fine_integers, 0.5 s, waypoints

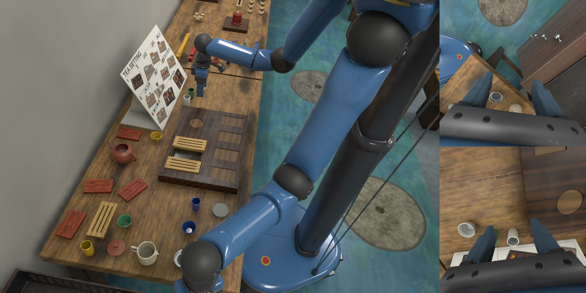R 508 -301 117, 0 0 -100, 0 100 0, 64. L 348 596 193, 0 0 -100, 81 59 0, 70. Base. Camera 319 835 985, 5 -68 -73, -99 -15 8
50827,-30076,11716,69,-31381,-60,6407,34799,59617,19264,14295,27970,64,7004,0,0,0

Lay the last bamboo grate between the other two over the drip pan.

50851,-30090,11696,67,-31379,-61,6407,34837,59611,19254,14296,27973,61,7004,2076,2325,-1767
